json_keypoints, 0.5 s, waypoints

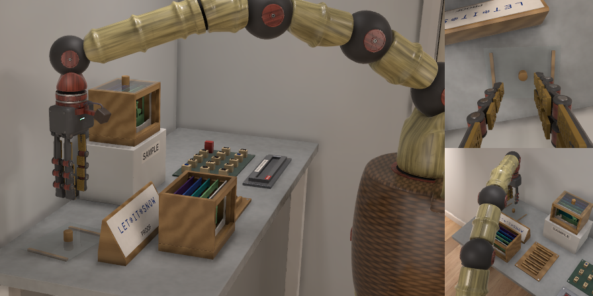R 736 430 136, 0 -1 -100, 9 100 -1, 44. Base. Camera -61 1698 663, 33 -90 -28, -94 -35 3
{"arm": {"points": [736.3, 430.2, 256.3, 733.4, 397.7, 136.5, 739.1, 461.4, 136.1]}, "base": [0.0, 0.0, 0.000]}

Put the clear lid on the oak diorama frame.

{"arm": {"points": [732.9, 428.6, 259.5, 730.4, 396.2, 139.6, 736.1, 460.0, 139.3]}, "base": [12.3, 6.5, 0.000]}
